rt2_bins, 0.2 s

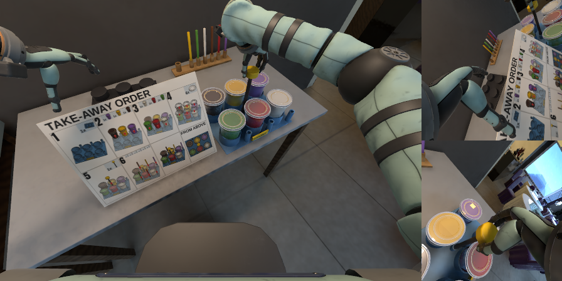R 620 -137 233, 0 0 -100, 55 -84 0, 45, tips 13 9 105, 21 67 106, 5 67 106. L 416 295 325, 0 -1 -100, -97 24 0, 81, tips 13 24 95, 18 -102 96, 3 -103 97. Base. Head 0 52. Camera 110 2 583, 55 0 -83, 0 -100 0

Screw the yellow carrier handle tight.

0 128 128 128 128 128 201 101 128 128 128 128 129 128 128 129 128 128 128 128 128 128 128 0 128 128 128 128 128 128 128 128 128 128 128 128 128 128
